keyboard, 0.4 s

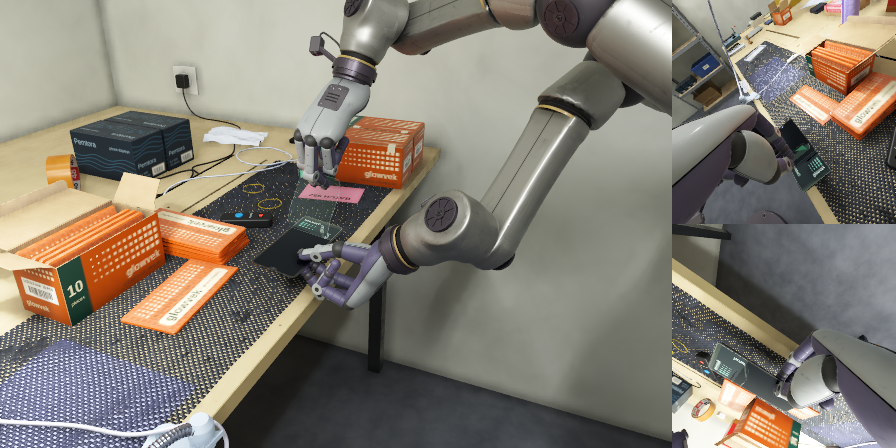R -44 415 707, -89 -2 45, -2 100 1, 0, tips 16 45 136, 23 57 138, 6 58 137, -11 28 71. L -25 314 783, -1 98 20, 54 -16 83, 0, tips 16 -46 136, 23 -57 137, 5 -56 136, -11 -28 71. Camera 469, 0 45 89, 100 0 0

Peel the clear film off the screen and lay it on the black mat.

R> a3 f1 s4 L> d4 r8 w5
